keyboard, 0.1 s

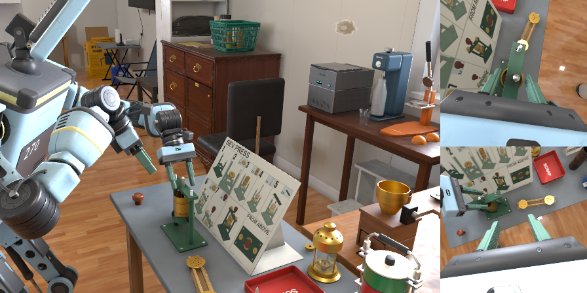R -180 443 1026, 50 85 17, 33 -1 -94, 60. L -102 576 1184, 26 83 -50, -88 -1 -47, 51. Base. Camera 765, 1 35 94, 100 -2 0

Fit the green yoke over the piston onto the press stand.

R> a5 r7 s14 e5 L> r3 z19
